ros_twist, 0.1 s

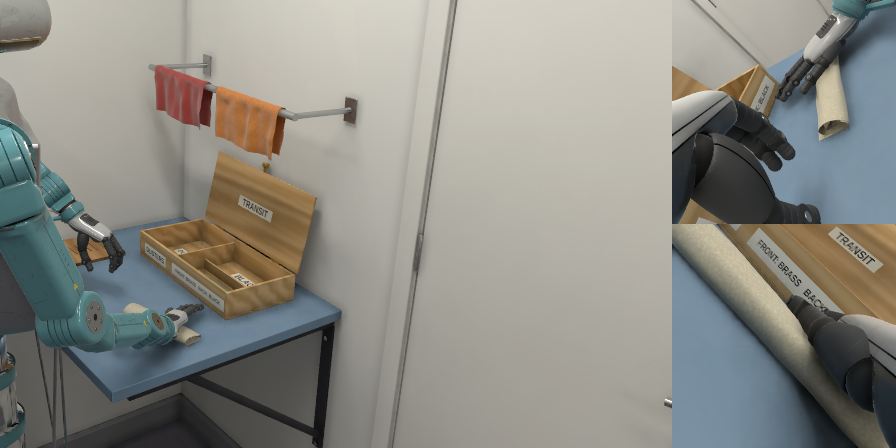R 427 65 760, 30 28 -91, 67 62 41, 30, tips 57 104 74, 27 144 97, 5 154 102. L 297 283 888, 11 -9 -99, -77 62 -14, 44, tips 15 -17 124, 21 -76 126, 4 -77 125. Base. Camera -52 -1382 1675, 49 80 -36, 87 -49 9

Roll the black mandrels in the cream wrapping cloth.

right_twist: {linear: {x: 0.000, y: 0.000, z: 0.000}, angular: {x: 0.00, y: 0.00, z: 0.00}}
right_gripper: {position: 0.030}
right_thumb: {thumb_x: 0.010, thumb_y: -0.007, thumb_z: -0.006}
right_index: {index_x: 0.000, index_y: 0.000, index_z: 0.000}
right_middle: {middle_x: 0.000, middle_y: 0.000, middle_z: 0.000}
left_twist: {linear: {x: 0.000, y: 0.000, z: 0.000}, angular: {x: 0.00, y: 0.00, z: 0.00}}
left_gripper: {position: 0.045}
left_thumb: {thumb_x: 0.000, thumb_y: 0.000, thumb_z: 0.000}
left_index: {index_x: 0.000, index_y: 0.000, index_z: 0.000}
left_middle: {middle_x: 0.000, middle_y: 0.000, middle_z: 0.000}
cmd_vel: {linear: {x: 0.000, y: 0.000}, angular: {z: 0.00}}
